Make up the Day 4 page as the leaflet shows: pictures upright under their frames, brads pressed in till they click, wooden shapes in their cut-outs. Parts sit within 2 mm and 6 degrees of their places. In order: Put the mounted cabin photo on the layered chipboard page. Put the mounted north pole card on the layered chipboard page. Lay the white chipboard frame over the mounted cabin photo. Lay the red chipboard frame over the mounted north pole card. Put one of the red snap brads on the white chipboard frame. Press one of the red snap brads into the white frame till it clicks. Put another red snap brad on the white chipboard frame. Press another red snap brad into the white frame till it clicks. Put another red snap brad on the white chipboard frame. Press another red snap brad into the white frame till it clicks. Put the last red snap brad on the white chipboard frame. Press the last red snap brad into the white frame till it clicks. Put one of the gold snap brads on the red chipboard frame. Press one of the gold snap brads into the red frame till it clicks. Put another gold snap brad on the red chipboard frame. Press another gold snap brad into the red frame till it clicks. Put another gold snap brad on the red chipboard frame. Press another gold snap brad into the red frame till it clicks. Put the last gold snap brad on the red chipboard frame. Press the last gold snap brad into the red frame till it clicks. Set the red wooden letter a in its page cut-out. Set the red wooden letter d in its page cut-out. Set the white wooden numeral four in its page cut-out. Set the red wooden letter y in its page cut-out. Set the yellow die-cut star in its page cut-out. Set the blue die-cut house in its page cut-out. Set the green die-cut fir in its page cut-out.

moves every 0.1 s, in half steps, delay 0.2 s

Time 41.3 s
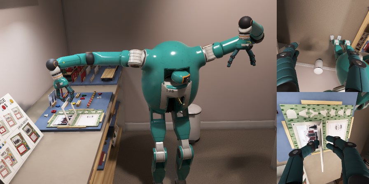C521 R386649624528596499596472498021t500480645i512518646m488518647e412600685 L646601625501600500401501486126t500575645i512426647m488426647e687570680

hold
R498502499
R489504491
R477508481
R463518472
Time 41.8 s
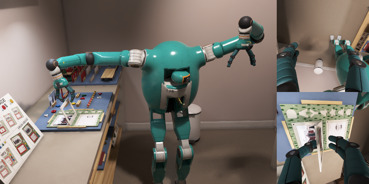C521 R385649624528596499596472498029t500476645i512523646m488523647e412600685 L646601625501600500401501486126t500575645i512426647m488426647e687570680

R454528468
R450538472500500500500
R451544481
R456548490
R467548496
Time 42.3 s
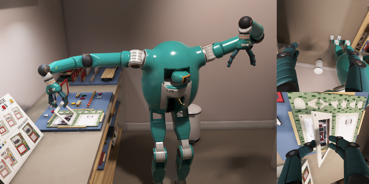C521 R374656617529596499596471498029t500476645i512523646m488523647e410600672 L646601625501600500401501486126t500575645i512426647m488426647e687570680

R477548499
R484546500
R494540501
R500532500
R500520500
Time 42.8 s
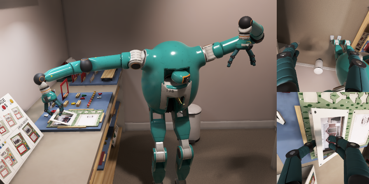C521 R367670616528596499596472498029t500476645i512523646m488523647e410606662 L646601625501600500401501486126t500575645i512426647m488426647e687570680

R494506501
R489500501
R484500500
R483498499
R484492500
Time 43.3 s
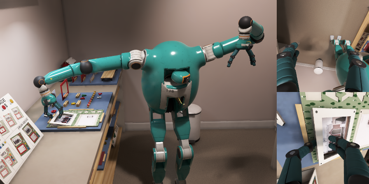C521 R366672616528596499596472498029t500476645i512523646m488523647e410608660 L646601625501600500401501486126t500575645i512426647m488426647e687570680

R497476503501500506500e499492523
R515462507501500511500
R530462514502500517500
R540472515502500523500
R544476516501500524500
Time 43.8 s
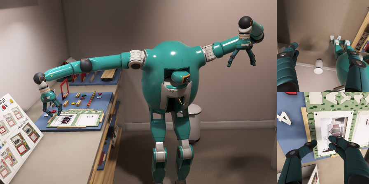C521 R366667617523597499597477498029t500476645i512523646m488523647e410606662 L646601625501600500401501486126t500575645i512426647m488426647e687570680

R543478514499500523500e510492576
R540482515501500521500e510500557
R526490509501500514500
R513496503
hold
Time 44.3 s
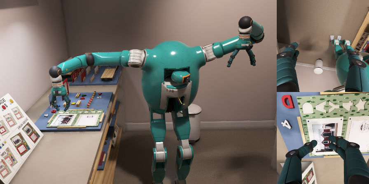C521 R376661621500600501600500498029t500476645i512523646m488523647e413601686 L646601625501600501401501486126t500575645i512426647m488426647e687570680

hold
R496496515t500501500i500499500m500498500
R492490535m500499500
R487480567t500505499i500496499m500495499
R481470593t500501500i500499500m500499500
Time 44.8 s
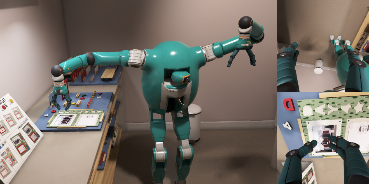C521 R376660624500600501600500498029t500477645i512522646m488522647e413600687 L646601625501600500401501486126t500575645i512426647m488426647e687570680

R473464615t500505499i500496499m500496499
R471462624500500500500t500502501i500498501m500498501e533510571
R471460626t500503500i500498500m500498500e535514568
R473460628t500507498i500495499m500494499e536498560
R473460628t500499500i500499500m500499500
